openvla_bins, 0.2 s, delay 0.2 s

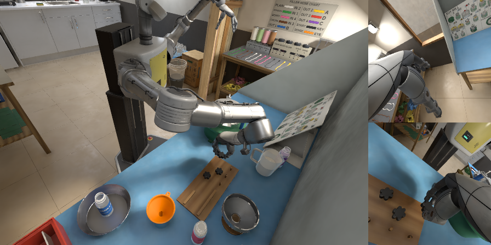R 170 143 793, -7 76 65, -73 -48 48, 23, tips 15 30 134, 26 69 135, 7 69 135, -11 46 61. L 290 -662 1222, -7 76 65, -95 -25 19, 104, tips 9 10 133, 25 -112 135, 7 -113 135, -11 -113 131. Base. Camera 1464, 7 -76 -65

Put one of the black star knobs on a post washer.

128 126 126 128 127 127 19 128 128 128 128 128 128 128 128 128 128 128 128 128 128 128 128 128 128 255 128 128 128 128 128 128 128 128 128 128 128 128 128 128 128
